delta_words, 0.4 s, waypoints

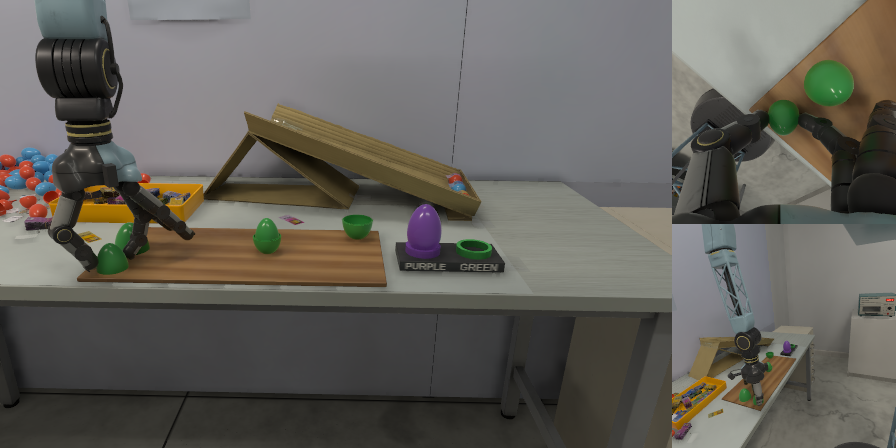R -358 318 710, 0 100 1, 72 0 69, 38, tips 0 -32 176, 30 118 163, 0 29 178, -30 119 162. Camera 355, 0 35 94, 100 -1 0

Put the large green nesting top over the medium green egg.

R right 7 up 5 away 2 close 17t500512497i500493505m500483495r500491506
